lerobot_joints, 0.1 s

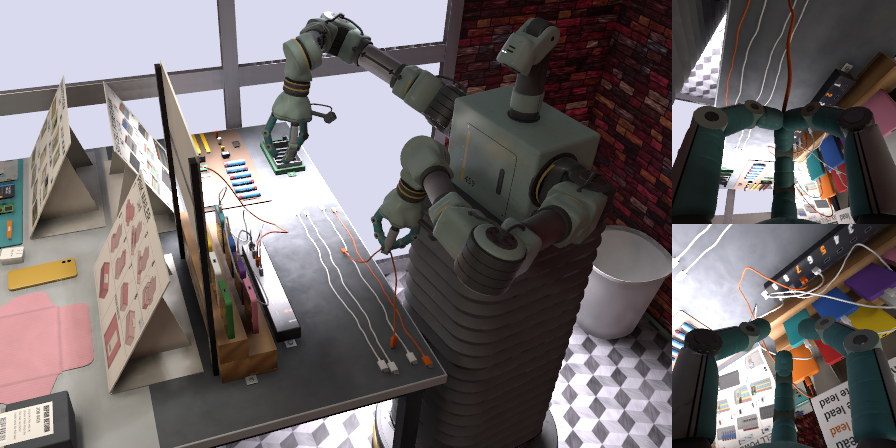R joints 128 65 -107 118 137 -105 69, 435 -323 298, 23 7 -97, 93 27 24, 29, tips 0 -23 147, 20 12 146, -20 11 146. L joints 99 23 -81 131 -121 104 120, 362 14 230, 16 -19 -97, 72 69 -2, 0, tips 0 6 134, 7 -4 134, -6 -3 134. Torso joints 370. Base. Camera 1034 944 1116, -41 -70 -59, -87 49 3
{"right_j1.pos": 128.1, "right_j2.pos": 65.4, "right_j3.pos": -107.0, "right_j4.pos": 118.4, "right_j5.pos": 136.9, "right_j6.pos": -105.3, "right_j7.pos": 69.0, "right_grip.pos": 21, "right_thumb_x.pos": 0.0, "right_thumb_y.pos": -22.6, "right_thumb_z.pos": 146.7, "right_index_x.pos": 19.7, "right_index_y.pos": 11.7, "right_index_z.pos": 146.4, "right_middle_x.pos": -19.6, "right_middle_y.pos": 11.3, "right_middle_z.pos": 146.3, "left_j1.pos": 99.4, "left_j2.pos": 22.9, "left_j3.pos": -81.3, "left_j4.pos": 131.1, "left_j5.pos": -120.9, "left_j6.pos": 104.1, "left_j7.pos": 120.5, "left_grip.pos": 0, "left_thumb_x.pos": 0.0, "left_thumb_y.pos": 6.2, "left_thumb_z.pos": 133.8, "left_index_x.pos": 7.2, "left_index_y.pos": -4.3, "left_index_z.pos": 133.9, "left_middle_x.pos": -6.1, "left_middle_y.pos": -3.3, "left_middle_z.pos": 134.3, "t1.pos": 370.4, "forward.pos": 0.0, "left.pos": 0.0, "turn_left.pos": 0.0}

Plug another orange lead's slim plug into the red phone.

{"right_j1.pos": 128.1, "right_j2.pos": 65.4, "right_j3.pos": -107.0, "right_j4.pos": 118.4, "right_j5.pos": 136.9, "right_j6.pos": -105.3, "right_j7.pos": 69.0, "right_grip.pos": 21, "right_thumb_x.pos": 0.0, "right_thumb_y.pos": -22.8, "right_thumb_z.pos": 146.8, "right_index_x.pos": 20.2, "right_index_y.pos": 11.9, "right_index_z.pos": 147.2, "right_middle_x.pos": -19.7, "right_middle_y.pos": 11.3, "right_middle_z.pos": 146.7, "left_j1.pos": 105.5, "left_j2.pos": 25.1, "left_j3.pos": -75.4, "left_j4.pos": 129.5, "left_j5.pos": -114.4, "left_j6.pos": 106.2, "left_j7.pos": 115.7, "left_grip.pos": 0, "left_thumb_x.pos": 0.0, "left_thumb_y.pos": -2.9, "left_thumb_z.pos": 126.5, "left_index_x.pos": -6.0, "left_index_y.pos": 3.5, "left_index_z.pos": 123.3, "left_middle_x.pos": 7.3, "left_middle_y.pos": 4.3, "left_middle_z.pos": 123.1, "t1.pos": 370.4, "forward.pos": 0.0, "left.pos": 0.1, "turn_left.pos": 0.0}
